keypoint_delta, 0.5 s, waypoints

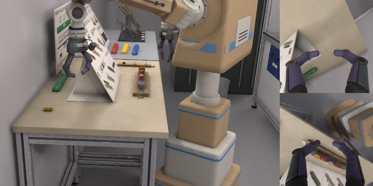R 141 439 1719, 0 100 0, 50 0 -87, 33, tips 0 -25 146, 0 25 146. L -211 408 1283, 2 100 1, -58 2 -82, 35, tips 0 26 130, 0 -25 131. Base. Camera 548, 1 34 94, 100 -4 0

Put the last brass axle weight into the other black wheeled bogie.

R500500500502500496497500504t500499500i500500500 L397597491529499492464502503i500500500 B500500500
